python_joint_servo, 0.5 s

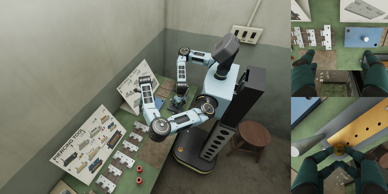R joints 90 9 -103 122 -97 79 57, 257 32 70, 0 0 -100, -56 -83 0, 20, tips 19 -18 130, 19 18 131, -19 5 127, -19 -6 127. L joints 112 61 -99 114 -76 94 -37, 424 237 221, 0 0 -100, 0 -100 0, 112, tips 19 66 131, 19 -66 131, -19 -66 131, -19 66 131. Torso joints 650. Base. Camera 84 742 1002, 37 -54 -75, -87 -49 -8
right.servo_j([1.572, 0.165, -1.795, 2.125, -1.688, 1.382, 0.991])
right.gripper.move(0.020)
right.move_thumb(0.019, -0.018, 0.130)
right.move_index(0.019, 0.018, 0.131)
right.move_middle(-0.019, 0.005, 0.127)
right.move_ring(-0.019, -0.006, 0.127)
left.servo_j([1.952, 1.061, -1.735, 1.997, -1.334, 1.649, -0.641])
left.gripper.move(0.112)
left.move_thumb(0.019, 0.066, 0.131)
left.move_index(0.019, -0.066, 0.131)
left.move_middle(-0.019, -0.066, 0.131)
left.move_ring(-0.019, 0.066, 0.131)
torso.move(0.650)
base.move(0.000, 0.000, 0.000)

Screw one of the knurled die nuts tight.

right.servo_j([1.615, 0.217, -1.828, 2.188, -1.685, 1.343, 0.076])
right.gripper.move(0.028)
right.move_thumb(0.019, -0.021, 0.130)
right.move_index(0.019, 0.022, 0.131)
right.move_middle(-0.019, 0.013, 0.127)
right.move_ring(-0.019, -0.014, 0.128)
left.servo_j([1.952, 1.062, -1.735, 1.998, -1.334, 1.649, -0.640])
